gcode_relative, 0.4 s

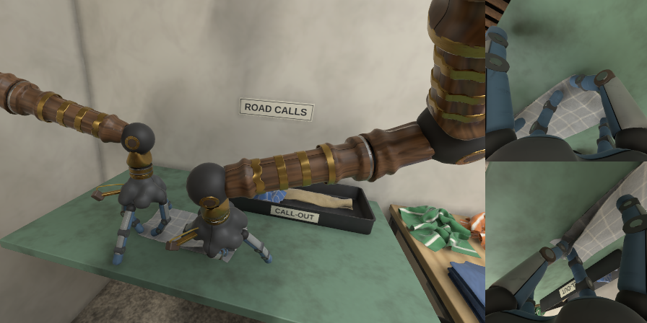R 455 -40 31, 46 2 -89, 89 -1 46, 0, tips 0 -8 182, 117 0 176, 0 11 184, -117 0 177. L 465 207 18, 0 0 -100, -5 100 0, 25, tips 0 23 177, 128 0 172, 0 -21 176, -129 0 171. Base. Camera -42 -196 485, 90 22 -36, 26 -96 6

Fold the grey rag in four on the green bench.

T1 G91 G1 X0.0 Y0.0 Z0.0 A0.0 B0.0 C0.0 S31.0
T1 M100 (thumb) 0.0 -27.1 1.9
T1 M100 (index) 22.0 0.0 -15.3
T1 M100 (middle) 0.0 29.7 3.8
T1 M100 (ring) -22.9 0.0 -15.2
T2 G91 G1 X0.0 Y0.0 Z0.0 A0.0 B0.0 C0.0 S29.8
T2 M100 (thumb) 0.0 0.7 0.9
T2 M100 (index) 4.7 0.0 -3.7
T2 M100 (middle) 0.0 -1.5 1.4
T2 M100 (ring) -5.2 0.0 -3.7
